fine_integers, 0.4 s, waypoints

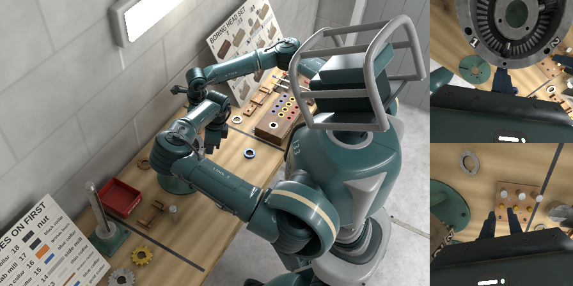R 548 -161 68, -1 -1 -100, 34 -94 1, 26. L 424 -36 134, 10 5 -99, 50 -87 1, 0. Base. Camera -70 725 1219, 35 -55 -76, -85 -53 0
54832,-16134,6803,30867,5437,-110,2571,42390,-3576,13433,-30117,-8047,-1624,0,0,0,0

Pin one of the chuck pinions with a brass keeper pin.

54832,-16122,6837,30869,5442,-103,2571,43042,-3234,13504,-30115,-8043,-1617,1,-17,-5,-2
